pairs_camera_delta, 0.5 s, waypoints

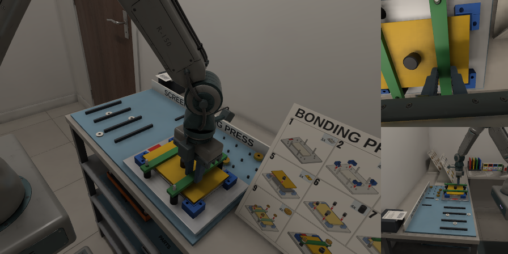R 8 116 573, -8 81 58, 69 46 -55, 21. Base. Camera 1323, 7 -81 -58

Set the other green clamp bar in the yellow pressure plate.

position x=+0 y=+5 z=+3 rotation rx=-1.0 ry=-0.8 rz=+0.8 grip=-21 | base forward=+1 left=+0 turn_left=+0.0
